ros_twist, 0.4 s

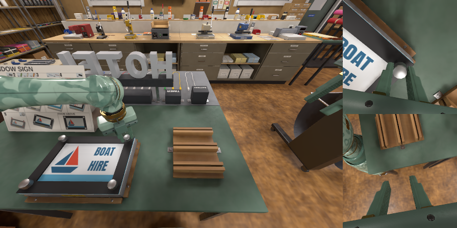R 399 -365 275, 1 44 -90, 100 0 1, 35. L 437 174 79, 1 0 -100, 49 -87 0, 24. Base. Head 0 44. Camera 180 0 451, 72 0 -70, 0 -100 0

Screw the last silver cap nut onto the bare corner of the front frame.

right_twist: {linear: {x: 0.000, y: 0.000, z: 0.000}, angular: {x: 0.00, y: 0.00, z: 0.00}}
right_gripper: {position: 0.035}
left_twist: {linear: {x: 0.001, y: -0.004, z: -0.006}, angular: {x: 0.00, y: 0.00, z: 0.00}}
left_gripper: {position: 0.014}
cmd_vel: {linear: {x: 0.000, y: 0.000}, angular: {z: 0.000}}
head: {pan: 0.00, tilt: 0.00}
